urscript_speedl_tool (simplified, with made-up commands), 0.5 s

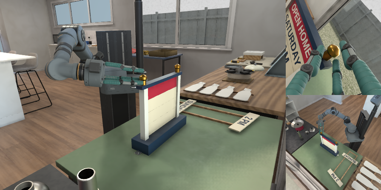R -18 171 715, 98 15 12, 15 -99 3, 39. Base. Camera 489, -1 32 95, 100 2 0

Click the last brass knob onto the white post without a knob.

speedl(in_tool([0.022, 0.062, -0.135, 0.00, 0.00, 0.00]), a=5)
rq_move(177)
set_base([0.000, 0.000, 0.000])
